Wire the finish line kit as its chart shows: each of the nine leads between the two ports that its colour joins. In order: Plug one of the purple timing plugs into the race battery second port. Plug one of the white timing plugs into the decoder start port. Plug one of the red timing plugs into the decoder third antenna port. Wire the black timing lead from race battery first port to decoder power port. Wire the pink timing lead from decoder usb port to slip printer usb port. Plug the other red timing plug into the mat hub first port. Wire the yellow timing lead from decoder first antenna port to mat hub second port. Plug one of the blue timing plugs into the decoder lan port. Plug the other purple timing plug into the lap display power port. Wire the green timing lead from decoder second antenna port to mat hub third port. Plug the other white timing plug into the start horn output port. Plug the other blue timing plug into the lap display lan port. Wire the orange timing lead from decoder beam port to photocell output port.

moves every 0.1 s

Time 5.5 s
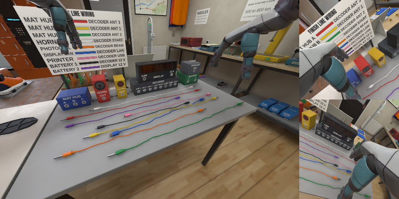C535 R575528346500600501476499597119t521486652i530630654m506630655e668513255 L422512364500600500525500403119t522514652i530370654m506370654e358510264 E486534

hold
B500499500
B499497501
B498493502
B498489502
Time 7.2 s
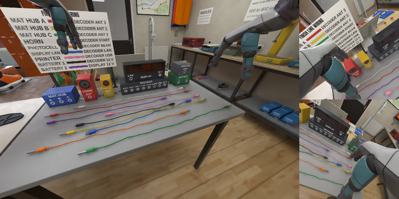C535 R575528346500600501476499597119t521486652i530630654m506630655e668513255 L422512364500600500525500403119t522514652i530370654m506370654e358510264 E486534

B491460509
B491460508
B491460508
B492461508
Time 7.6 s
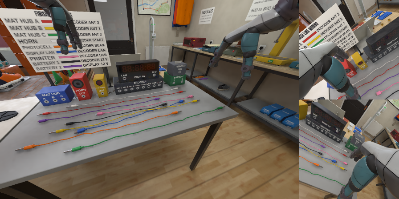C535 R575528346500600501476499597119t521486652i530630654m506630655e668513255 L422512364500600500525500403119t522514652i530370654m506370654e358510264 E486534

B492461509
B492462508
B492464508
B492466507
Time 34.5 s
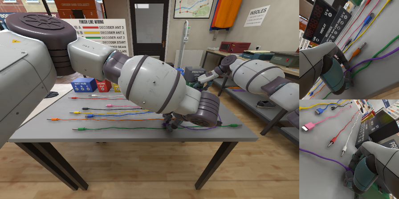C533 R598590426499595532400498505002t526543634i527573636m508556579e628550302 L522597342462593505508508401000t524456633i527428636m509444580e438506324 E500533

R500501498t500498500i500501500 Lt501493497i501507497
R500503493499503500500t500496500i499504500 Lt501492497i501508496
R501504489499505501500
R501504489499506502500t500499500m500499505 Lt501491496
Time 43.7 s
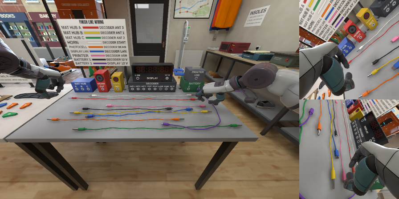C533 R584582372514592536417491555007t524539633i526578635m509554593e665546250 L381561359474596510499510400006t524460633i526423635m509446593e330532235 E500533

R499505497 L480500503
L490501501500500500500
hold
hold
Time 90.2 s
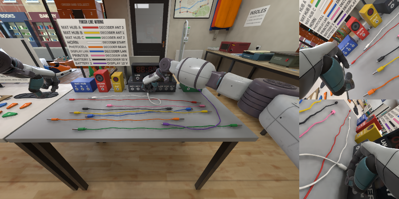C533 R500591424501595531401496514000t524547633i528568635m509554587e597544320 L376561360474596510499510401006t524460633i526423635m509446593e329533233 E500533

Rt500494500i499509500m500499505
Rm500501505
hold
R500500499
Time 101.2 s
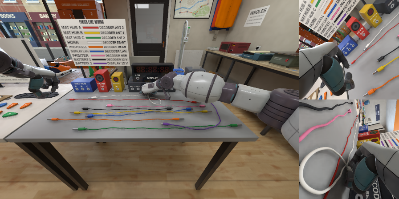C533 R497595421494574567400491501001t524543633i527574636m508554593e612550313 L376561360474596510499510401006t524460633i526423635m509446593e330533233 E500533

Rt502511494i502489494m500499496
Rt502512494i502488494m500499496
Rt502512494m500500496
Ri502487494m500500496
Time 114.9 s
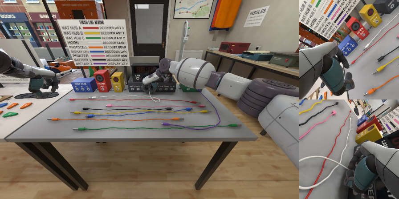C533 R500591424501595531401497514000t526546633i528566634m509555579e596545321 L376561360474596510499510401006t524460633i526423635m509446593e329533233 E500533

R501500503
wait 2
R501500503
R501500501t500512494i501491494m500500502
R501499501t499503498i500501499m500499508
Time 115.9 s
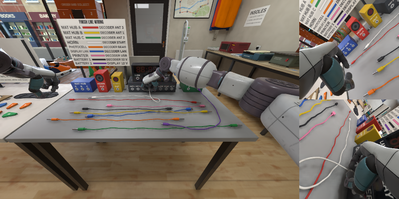C533 R500589423501595531401497514001t524543633i527575635m509554591e598543320 L376561360474596510499510401006t524460633i526423635m509446593e329533233 E500533

R500479499505501500500t500496500e508486497
R501477498509500500500t500497500i500502500e514487494
R500477496512500500500
R500478494513501500500
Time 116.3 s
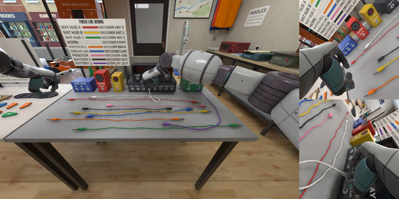C533 R500579422502591542401495515006t524539633i526578636m509554593e603537318 L376561360474596510499510401006t524460633i526423635m509446593e329533233 E500533

R499479493513501501500
R500488495508500500500
hold
R500500501
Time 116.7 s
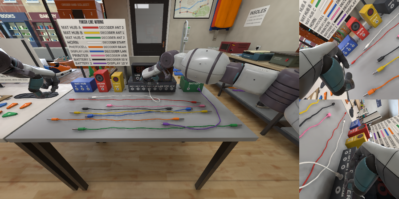C533 R500573421502585552401494515006t524539633i526578636m509554593e608535315 L376560360474596510499510401006t524460633i526423635m509446593e329533233 E500533

hold
hold
hold
R507499491
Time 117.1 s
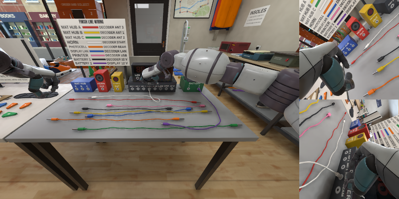C533 R500573421502585552401493515006t524539633i526578636m509554593e608535315 L376561360474596510499510401006t524460633i526423635m509446593e329533233 E500533

R514498482500501501500
R522497476500505501500e530492482
R524496473500510501500
R525496475499515502500
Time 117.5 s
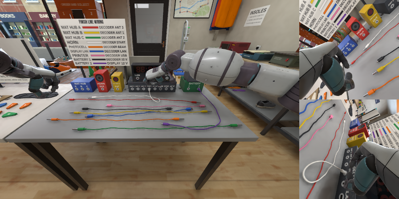C533 R508572412505585552403492522006t524539633i526578636m509554593e618532309 L376561360474596510499510401006t524460633i526423635m509446593e329533233 E500533

R525498477498517502500
R527498481498518502500
R528499482498519501500
R529499484499520501500e518495485
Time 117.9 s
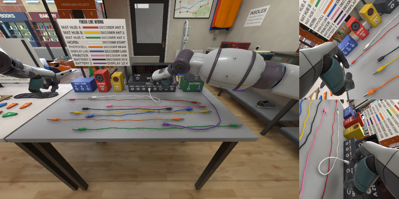C533 R520572403516586548412490547006t524539633i526578636m509554593e628531301 L376561360474596510499510401006t524460633i526423635m509446593e329533233 E500533

R529498486499519501500e515497487
R530498489499519502500e513497488
R531499491498519502500
R534499494499519501500
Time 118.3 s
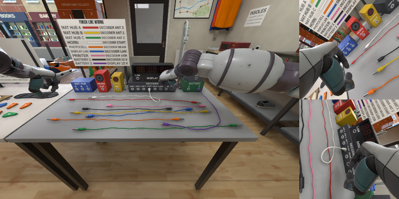C533 R534571398525588541429488570006t524539633i526578636m509554593e635530296 L376561360474596510499510401006t524460633i526423635m509446593e329533233 E500533

R534500496499519501500
R534501497499519501500
R534501497498519501500e508497492
R534502498498519501500e506496493 Le501498498
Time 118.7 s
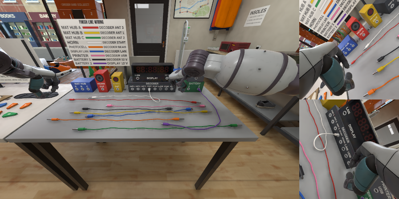C533 R548571395533589531451488586006t524539633i526578636m509554593e639530291 L376561360474596510499510401006t524460633i526423635m509446593e329533233 E500533

R532503498499519501500e503499496
R530505498499519501500e503501497
R530507497498519501500e502501498
R528508497498519501500e500502500
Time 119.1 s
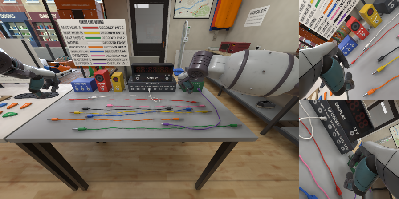C533 R562573394537591520477488597006t524539633i526578636m509554593e641530289 L376561360474596510499510400006t524460633i526423635m509446593e329532233 E500533

R526507497499519501500e500501500
R525510496499520501500e498502502
R524510496499520501500
R522512497498519501500
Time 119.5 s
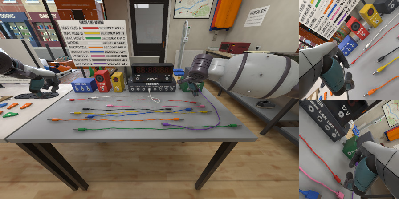C533 R573578392538592508506489599006t524539633i526578636m509554593e641532289 L376561360474596510499510401006t524460633i526423635m509446593e329532233 E500533

R521514496498517501500
R518514496499512501500
R515512495499506500500
R509508496
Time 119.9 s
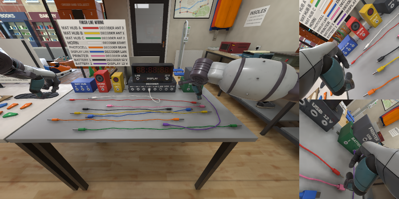C533 R581583390537593499524491597006t524539633i526578636m509554593e642535288 L376562360474596510499510401006t524460633i526423635m509446593e329532233 E500533

hold
hold
hold
R500500500500501500500
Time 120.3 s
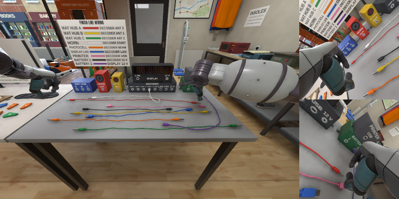C533 R582584389538593499524491597006t524539633i526578636m509554593e643535288 L376562360474596510499510401006t524460633i526423635m509446593e330532233 E500533

R499501501500501499500
R496505502499500494500e491496510
R493511504497500488500e482495519
R492515504496501485500
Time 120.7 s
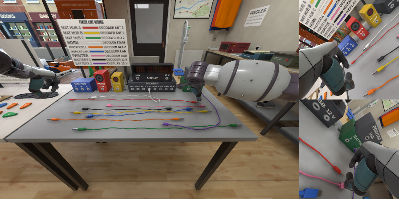C533 R581585390545589497524491597006t524539633i526578636m509554593e639534292 L376561360474596510499510400006t524460633i526423635m509446593e329532233 E500533

R492516505496502484500
R494519503496501484500
R495519502497501485500
R497518501498501490500
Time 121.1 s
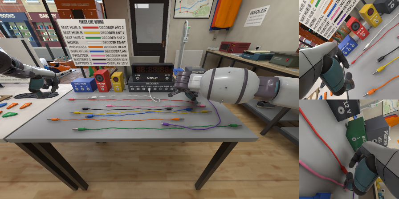C533 R579592391563577491524491597006t524539633i526578636m509554593e629535301 L376561360474596510499510401006t524460633i526423635m509446593e329532233 E500533

R498517501e493504506
R500511500
hold
Rt501504501i500496500
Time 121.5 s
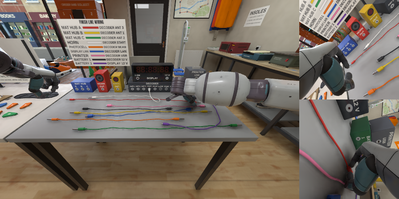C533 R579596391566574490525491596006t523540633i526578636m509554593e627536303 L376561360474596510499510401006t524460633i526423635m509446593e329532233 E500533

Rt501505501i501495500
Ri501494500
Rt501503500i501494500
Rt501498500
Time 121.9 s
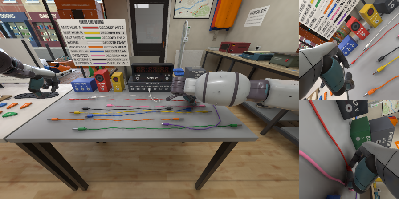C533 R579596391566574491525490596000t524544634i527574636m509554593e627536303 L376561360474596510499510401006t524460633i526423635m509446593e330532233 E500533

Rt501501499i501497498
Rt501506496i501492495m500500497
Rt501512494i502488493m500499496
Rt502513494i503487494m500500496
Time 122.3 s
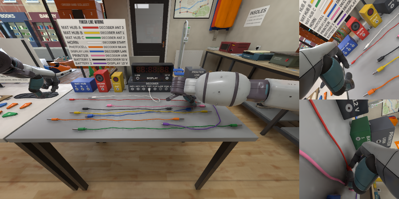C533 R579596391566574491525490596000t524544632i527573635m509554590e627536303 L376561360474596510499510401006t524460633i526423635m509446593e329532233 E500533

Rm500500496
Rm500500496
Rm500500496
Ri501486493m500500496
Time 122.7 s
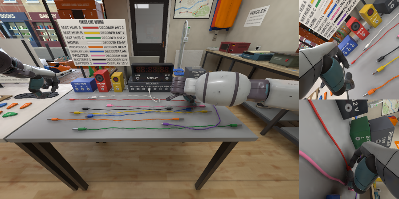C533 R579596391566574491525490596000t524545633i528573635m509554585e627536303 L376561360474596510499510401006t524460633i526423635m509446593e329532233 E500533

R499502500
R500498500m500500496
R500489499
R500480497t502511495i503488494m500501497
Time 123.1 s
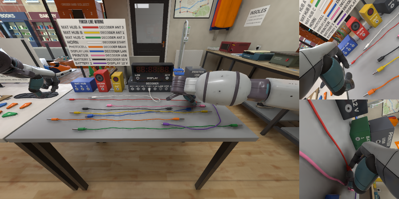C533 R579594391566574490525491597000t524545633i527573636m509554580e627535302 L376561360474596510499510401006t524460633i526423635m509446593e329532232 E500533

R498473489t501507497i501492496
R497470476t501505497i501494497m500502498e508484492
R494470464m500501499e511483489
R492471456t501507496i502492496e512484488
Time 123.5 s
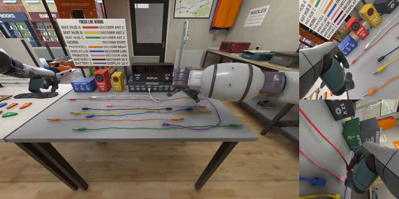C533 R577582382566575491524490597000t524544633i527573636m509556578e631530299 L376561360474596510499510401006t524460633i526423635m509446593e329532233 E500533

R492475457499498499500t501508496i502491496e511476487
R492479465498493499500t501510496i501490495e511475486
R493481474497488499500t501511495i501489494e512482484
R494488480497485499500t502513494i502488493e515491483
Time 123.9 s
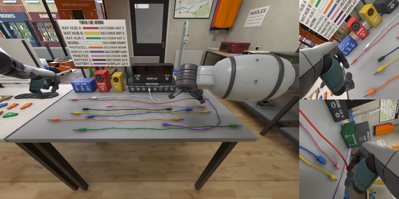C533 R574573367568574497514491599000t524544633i527572636m509556578e636522293 L376561360474596510499510401006t524460633i526423635m509446593e330532233 E500533

R494489485497483499500t502513493i503487493
R490489489497481499500t502514493i503486493
R486490491497481499500
R481490494498481499500
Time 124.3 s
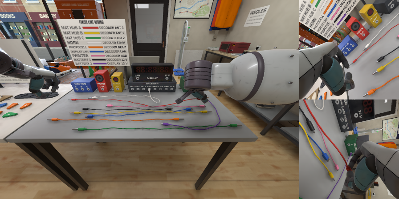C533 R570569363568572513487495599000t524544633i528572636m509556578e642520286 L376561360474596510499510401006t524460633i526423635m509446593e329532233 E500533

R475491498498481499500
R470493502497481499500
R465493505497481499500
R461493508498481499500
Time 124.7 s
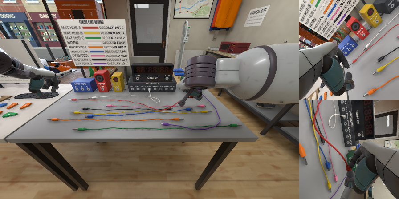C533 R557565363564571529460499592000t524544633i528572636m509556578e641518287 L376561360474596510499510401006t524460633i526423635m509446593e329532233 E500533

R456494511498481500500
R452495514498481500500e480495518
R449496517498482499500e477493521
R448496518498483499500e473494523
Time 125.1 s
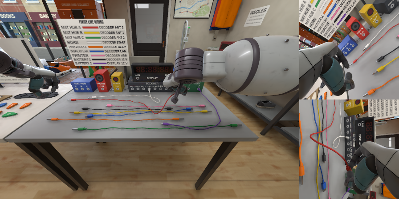C533 R537562369556571542438503578000t524544633i528572636m509556578e633516294 L376561360474596510499510401006t524460633i526423635m509446593e329532233 E500533

R448497520498483500500e474497522
R449498521498483500500e474498521
R451500523498483500500e474500520
R452502526498482500500e474502519
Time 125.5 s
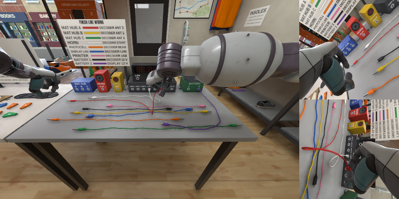C533 R516561379546571552421506561000t524544633i528572636m509556578e621515304 L376561360474596510499510401006t524460633i526423635m509446593e329532233 E500533

R455504529499481500500e477506517
R458506531499481500500e476505516
R464509532498481499500
R469511534498480499500
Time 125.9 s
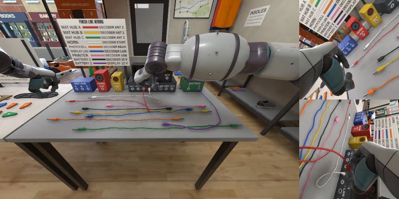C533 R498563391533572561408510538000t524544633i528572636m509556578e611515311 L376561360474596510499510400006t524460633i526423635m509446593e329532233 E500533

R474513536498480500500
R480516538498480500500
R486518538499483500500e485515510
R491519537499487500500e484516510
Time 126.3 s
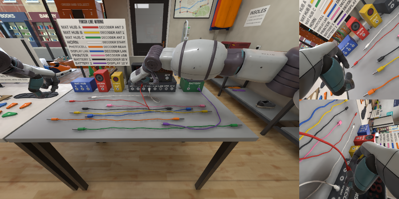C533 R488569407517574565401512511000t524544633i528572636m509556578e603521316 L376561360474596510499510401006t524460633i526423635m509446593e329532233 E500533

R495517531499492500500e485515509
R498514523500496501500e490512506
R499508513
R500503505
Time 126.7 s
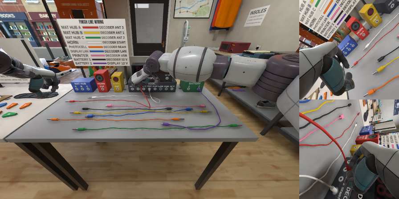C533 R486575417511575566401512503000t524544633i528572636m509556578e598526319 L376561360474596510499510401006t524460633i526423635m509446593e329532233 E500533

Rt501510495i501490494
Rt500506497i500493496
hold
hold
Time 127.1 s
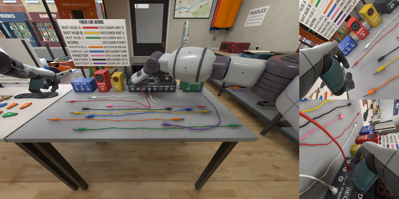C533 R486576417511574566401512504000t524544633i527572636m509556578e598526319 L376561360474596510499510401006t524460633i526423635m509446593e329532233 E500533

hold
R500501500
hold
hold
hold
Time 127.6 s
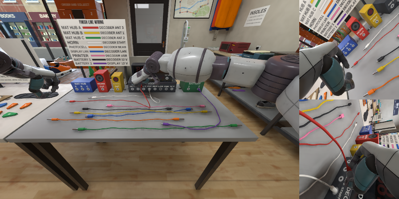C533 R486576417511574566401512504000t523544633i527572636m509556578e598527319 L376561360474596510499510401006t524460633i526423635m509446593e329532233 E500533

R502508499
R503517498
R505526499
R506528501501499500500e505511499
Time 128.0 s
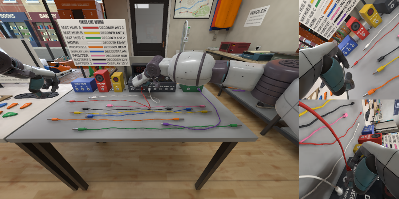C533 R487582417512574566401512504000t523544633i527572636m509556578e599530319 L376561360474596510499510401006t524460633i526423635m509446593e329532233 E500533

R505523505e502509500
R503515509
R501507509
R500502507
